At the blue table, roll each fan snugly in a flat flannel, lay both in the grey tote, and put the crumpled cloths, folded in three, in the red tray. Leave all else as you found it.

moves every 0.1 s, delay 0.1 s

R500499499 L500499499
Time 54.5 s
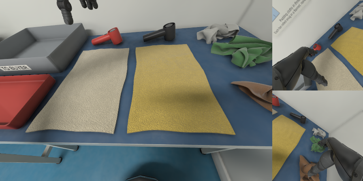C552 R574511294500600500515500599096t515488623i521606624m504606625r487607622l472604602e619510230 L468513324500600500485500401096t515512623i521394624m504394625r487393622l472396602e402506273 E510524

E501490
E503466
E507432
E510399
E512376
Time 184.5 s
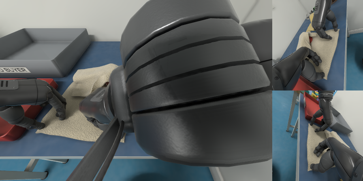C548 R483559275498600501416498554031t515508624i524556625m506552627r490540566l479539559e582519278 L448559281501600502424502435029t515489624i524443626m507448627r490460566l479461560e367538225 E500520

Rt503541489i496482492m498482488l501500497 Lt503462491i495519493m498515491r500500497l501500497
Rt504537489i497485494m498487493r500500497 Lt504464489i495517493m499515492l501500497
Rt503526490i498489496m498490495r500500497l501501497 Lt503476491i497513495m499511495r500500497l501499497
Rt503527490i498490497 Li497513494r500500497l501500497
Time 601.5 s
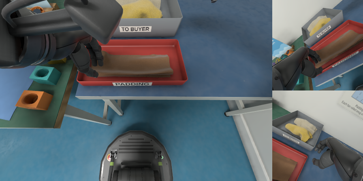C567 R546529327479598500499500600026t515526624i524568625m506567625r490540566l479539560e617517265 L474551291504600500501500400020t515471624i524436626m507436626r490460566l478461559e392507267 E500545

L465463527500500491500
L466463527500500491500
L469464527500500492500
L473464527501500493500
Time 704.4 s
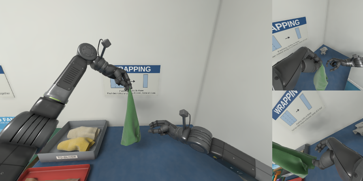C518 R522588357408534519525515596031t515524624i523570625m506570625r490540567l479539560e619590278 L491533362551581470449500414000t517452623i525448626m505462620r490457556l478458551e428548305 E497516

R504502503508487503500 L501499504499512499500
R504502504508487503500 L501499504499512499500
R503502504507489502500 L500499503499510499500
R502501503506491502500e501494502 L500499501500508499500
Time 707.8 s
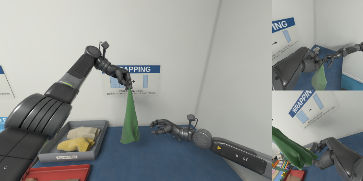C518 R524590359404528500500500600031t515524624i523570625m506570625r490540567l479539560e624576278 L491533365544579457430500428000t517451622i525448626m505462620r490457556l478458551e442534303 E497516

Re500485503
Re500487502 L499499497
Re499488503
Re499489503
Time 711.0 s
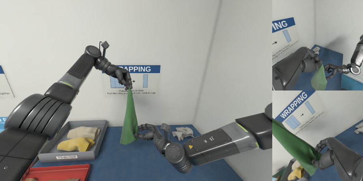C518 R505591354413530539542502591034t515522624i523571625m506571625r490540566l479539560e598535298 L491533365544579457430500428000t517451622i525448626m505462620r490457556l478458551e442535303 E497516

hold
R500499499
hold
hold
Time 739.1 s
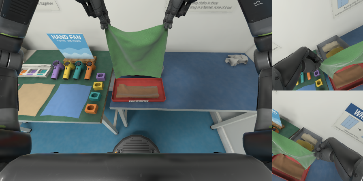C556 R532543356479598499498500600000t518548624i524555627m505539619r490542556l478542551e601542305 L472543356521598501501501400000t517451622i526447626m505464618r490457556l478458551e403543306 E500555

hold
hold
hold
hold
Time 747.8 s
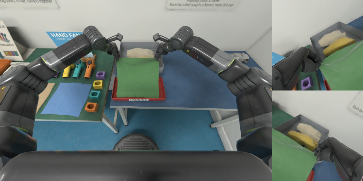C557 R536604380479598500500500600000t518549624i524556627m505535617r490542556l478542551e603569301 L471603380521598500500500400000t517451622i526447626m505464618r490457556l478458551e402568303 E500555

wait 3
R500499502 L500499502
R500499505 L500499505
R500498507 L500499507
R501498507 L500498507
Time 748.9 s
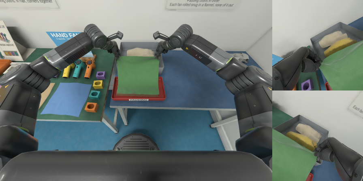C557 R536603384479598500500500600000t518549624i524556627m505535617r490542556l478542551e601568302 L471603384521598500500500400000t517451622i526447626m505464618r490457556l478458551e404568304 E500555

R500499500
hold
hold
hold
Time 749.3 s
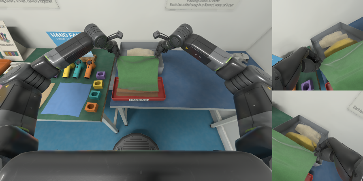C557 R536603384479598500500500600000t518549624i524556627m505535617r490542556l478542551e601568303 L471603384521598500500500400000t517451622i526447626m505464618r490457556l478458551e404568304 E500555

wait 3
R500496495500499499500 L500496494
R500493490 L499493489
R500489484 L499490484500500499500
R500488479 L500488480
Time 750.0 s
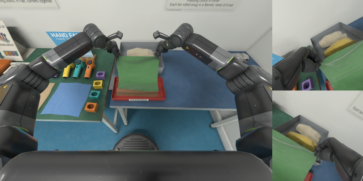C557 R536602382480598500499500600000t518549624i524556627m505535617r490542556l478542551e601568302 L470602382521598500500500400000t517451622i526447626m505464618r490457556l478458551e403568303 E500555

R500488477 L500488478
R500489477 L500489477
R500491478 L500491478e490494494
R500492478 L500493478
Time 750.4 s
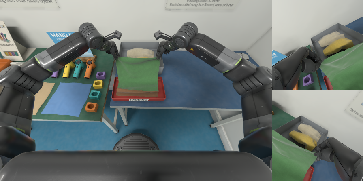C557 R536598374480598500500500600000t518549624i524556627m505535617r490542556l478542551e606567300 L470598374522598500500500400000t517451622i526447626m505464618r490457556l478458551e399567301 E500555

R500494478 L500494478
R500496478 L500496478
R500497478 L500496478
R500497478 L499497478
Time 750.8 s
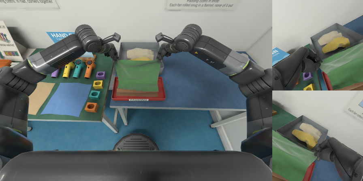C557 R536597366480598500500500600000t518549624i524556627m505535617r490542556l478542551e609566297 L471597366522598500500500400000t517451622i526447626m505464618r490457556l478458551e395566299 E500555

R500499478 L500499478
R500501478 L500501478
R499503478 L500503478
R500505478 L500505478
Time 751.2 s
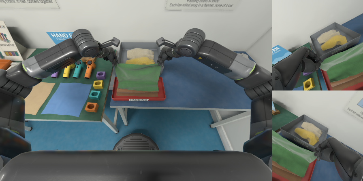C557 R536597358480598500499500600000t518549624i524556627m505535617r490542556l478542551e613566294 L471597358522598500500500400000t517451622i526447626m505464618r490457556l478458551e392567296 E500555

R500508479 L500508479
R500510479 L500509479
R500511479 L499510479
R500511479 L499511478
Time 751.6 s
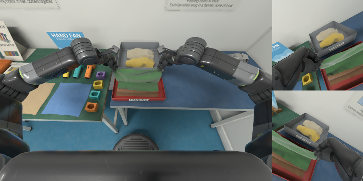C557 R536600350480598500500500600000t518549624i524556627m505535617r490542556l478542551e616568291 L470600350522598500500500400000t517451622i526447626m505464618r490457556l478458551e389568293 E500555

R500511480 L500512479e494502493
R500511479 L500511480
R500511480 L500511481
R500511480 L500511480
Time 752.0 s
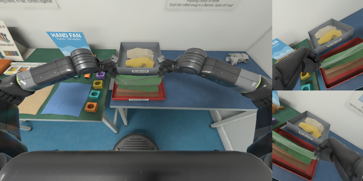C557 R536604343480598500499500600000t518549624i524556627m505535617r490542556l478542551e618570287 L470604343522598500500500400000t517451622i526447626m505464618r490457556l478458551e387569290 E500555

R500512481 L500512480
R500512481 L500512481
R500512481 L500512481
R500512481 L500513481
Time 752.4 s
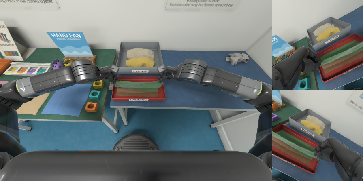C557 R536609336480598500499500600000t518549624i524556627m505535617r490542556l478542551e620572284 L470609336522598500500500400000t517451622i526447626m505464618r490457556l478458551e385572287 E500555

R500514482 L500513482
R500514483 L500514483
R500512486 L500511486
R500508489 L500509489
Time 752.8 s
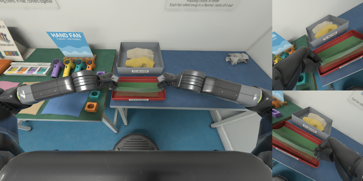C557 R536615329480598500499500600000t518549624i524556627m505535617r490542556l478542551e622574281 L470615329522598500500500400000t517451622i526447626m505464618r490457556l478458551e383575284 E500555

R500504494 L500504494
hold
hold
hold
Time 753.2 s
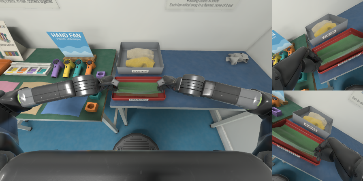C557 R536617327480598500499500600000t518549624i524556627m505535617r490542556l478542551e622575279 L471617327522598500500500400000t517451622i526447626m505464618r490457556l478458551e383576282 E500555

hold
hold
R500500500 L500500501
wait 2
L500499499
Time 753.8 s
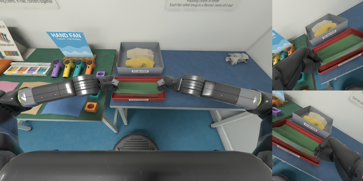C557 R536617327480598500499500600000t518549624i524556627m505535617r490542556l478542551e622575279 L471617327522598500500500400000t517451622i526447626m505464618r490457556l478458551e383576282 E500555

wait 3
R500496503 L500496503
R500493508 L500493508
R500488514500501501500 L500488514
R500485517 L500486517
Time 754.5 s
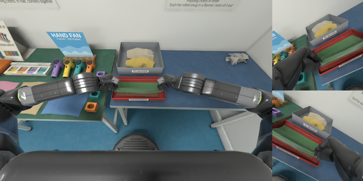C557 R536615329480598500500500600000t518549624i524556627m505535617r490542556l478542551e622575280 L470615329522598500500500400000t517451622i526447626m505464618r490457556l478458551e383576283 E500555

R499483519 L500483519500500501500
R499483520 L500483520e505489511
R500483519 L500483519
R500483519 L500483519
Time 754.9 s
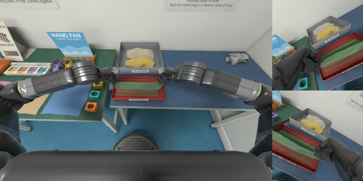C557 R536609337479598500500500600000t518549624i524556627m505535617r490542556l478542551e620573283 L470609337521598500500500400000t517451622i526447626m505464618r490457556l478458551e385573286 E500555

R500482518 L500483518
R500482519 L500482519
R500482520 L500482520
R500482521 L500482521
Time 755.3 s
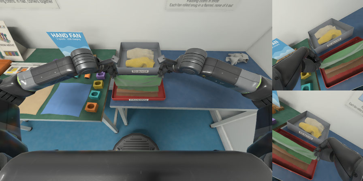C557 R536603344479598500500500600000t518549624i524556627m505535617r490542556l478542551e618570287 L470603344521598500500500400000t517451622i526447626m505464618r490457556l478458551e387570290 E500555

R500482522 L500482522
R500482521 L500482522
R500481519 L500482520
R500481516 L500481516
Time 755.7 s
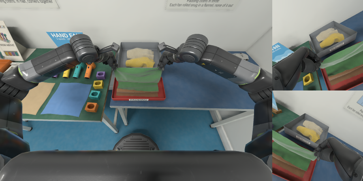C557 R536597353479598499500501600000t518549624i524556627m505535617r490542556l478542551e615567291 L471597353521598500500500400000t517451622i526447626m505464618r490457556l478458551e390567294 E500555

R500480510 L500479510
R500479505 L500478504
R500477499 L500477499e501487504
R500475495501500500500 L500476496
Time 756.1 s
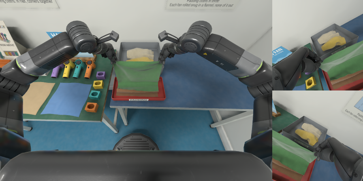C557 R536589357479598500500500600000t518549624i524556627m505535617r490542556l478542551e613564294 L471589357521598500500500400000t517451622i526447626m505464618r490457556l478458551e392564296 E500555

R500474492 L500474493
R500473491 L500474490
R500474489 L500473489
R500474489 L500475489
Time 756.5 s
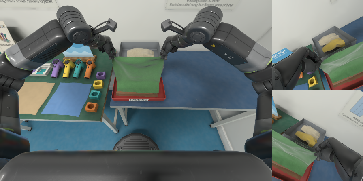C557 R536580354479598500500500600000t518549624i524556627m505535617r490542556l478542551e613560295 L471580354521598500500500400000t517451622i526447626m505464618r490457556l478458551e392559297 E500555

R500475488 L500475488
R500476487 L500476488
R500476486 L500475486
R500475485 L500475485
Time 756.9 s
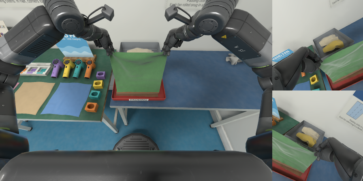C557 R536570350479598500500500600000t518550624i524556627m505535617r490542556l478542551e613555296 L471571350521598500500500400000t517451622i526447626m505464618r490457556l478458551e392555298 E500555

R500475483 L500475482
R500479481 L500479481
R500484480 L499484480
R500491479 L500491480e495491496
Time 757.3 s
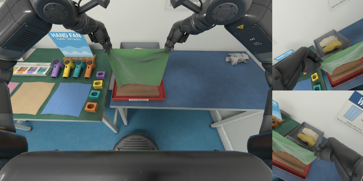C557 R536562343479598501500499600000t518550624i524556627m505535617r490542556l478542551e614551296 L471562344521598500500500400000t517451622i526447626m505464618r490457556l478458551e392550298 E500555

R500495478 L500495478e494493495
R500498477 L500498477
R500499476 L500499475
R500500474 L500500474
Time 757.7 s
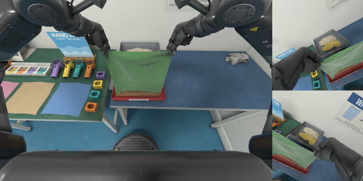C557 R536560335479598501500499600000t518550624i524556627m505535617r490542556l478542551e615549294 L471561336521598500500500400000t517451622i526447626m505464618r490457556l478458551e390547297 E500555

R500500472 L500499473
R499500472 L499500473
R500500476 L499500476
R500500482 L500500481
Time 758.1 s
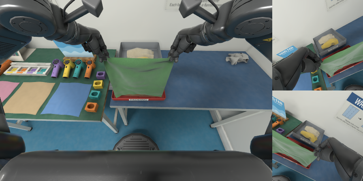C557 R536561325479598501500499600000t518550624i524556627m505535617r490542556l478542551e617548292 L470561326521598500500500400000t517451622i526447626m505464618r490457556l478458551e389547295 E500555

R500499490 L500499489
R500499496
hold
hold
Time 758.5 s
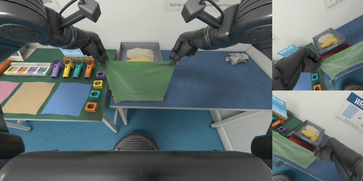C557 R536561322479598501500500600000t518550624i524556627m505535617r490542556l478542551e618548291 L470561322521598500500500400000t517451622i526447626m505464618r490457556l478458551e388546295 E500555

hold
hold
hold
hold
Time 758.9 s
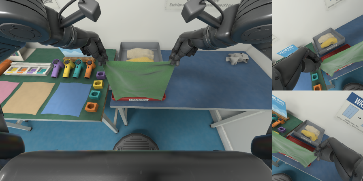C557 R536561322479598500500500600000t518550624i524556627m505535617r490542556l478542551e618548291 L470561322521598500500500400000t517451622i526447626m505464618r490457556l478458551e388546295 E500555

hold
hold
hold
hold
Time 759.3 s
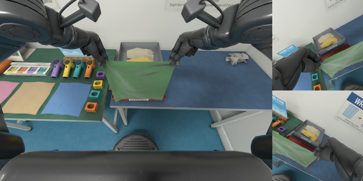C557 R536561322479598500500500600000t518550624i524556627m505535617r490542556l478542551e618548291 L471561322521598500500500400000t517451622i526447626m505464618r490457556l478458551e388546295 E500555

hold
hold
hold
hold
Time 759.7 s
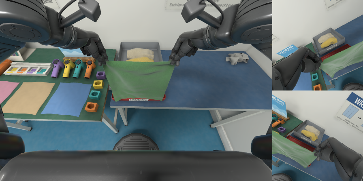C557 R536561322479598500500500600000t518550624i524556627m505535617r490542556l478542551e618548291 L471561322521598500500500400000t517451622i526447626m505464618r490457556l478458551e388546295 E500555

hold
hold
hold
hold
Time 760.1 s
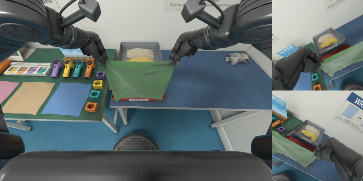C557 R536561322479598500500500600000t518550624i524556627m505535617r490542556l478542551e618548291 L471561322521598500500500400000t517451622i526447626m505464618r490457556l478458551e388546295 E500555

hold
hold
hold
hold
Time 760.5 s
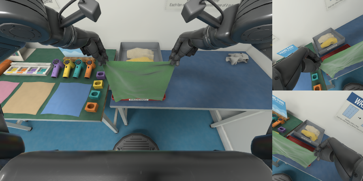C557 R536561322479598500500500600000t518550624i524556627m505535617r490542556l478542551e618548291 L471561322521598500500500400000t517451622i526447626m505464618r490457556l478458551e388546295 E500555

hold
hold
hold
R499499505 L500499505
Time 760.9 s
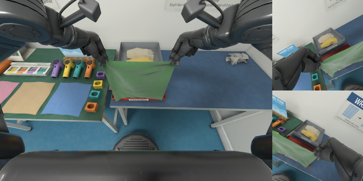C557 R536561322479598500500500600000t518550624i524556627m505535617r490542556l478542551e618548291 L471561322521598500500500400000t517451622i526447626m505464618r490457556l478458551e388546295 E500555

R499498512 L500498512
R499497521 L500498521
R500497527 L500497527
R500497530 L500497531
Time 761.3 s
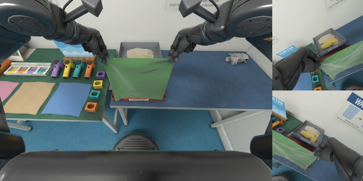C557 R536560328479598500500500600000t518550624i524556627m505535617r490542556l478542551e617548293 L471560328521598500500500400000t517451622i526447626m505464618r490457556l478458551e389547295 E500555

R500496531 L500496531
R500496530 L500497531500499500500
R500496530500500500500 L500497530
R500497530 L500496530
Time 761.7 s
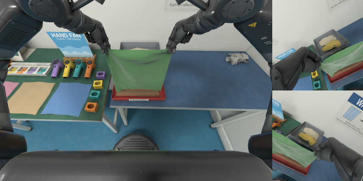C557 R536559340479598500500500600000t518550624i524556627m505535617r490542556l478542551e614549295 L471560340521598499500499400000t517451622i526447626m505464618r490457556l478458551e391548298 E500555

R499496530 L500496529
R499496530 L499496530
R499496529 L500496529e508496506
R500496524 L500496524
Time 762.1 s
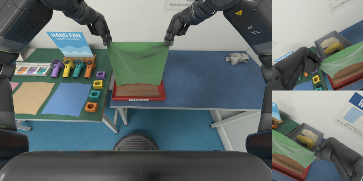C557 R536558352479598499500501600000t518550624i524556627m505535617r490542556l478542551e610549298 L471559352521598499500499400000t517451622i526447626m505464618r490457556l478458551e395548300 E500555

R500497517 L500497517
R500498508 L500498508
R500498502
R500498499
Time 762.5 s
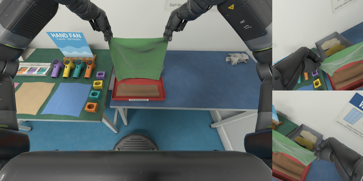C557 R536558358479598499500501600000t518550624i524556627m505535617r490542556l478542551e608548300 L471558358521598499500499400000t517451622i526447626m505464618r490457556l478458551e397547302 E500555

L500499499
hold
hold
hold
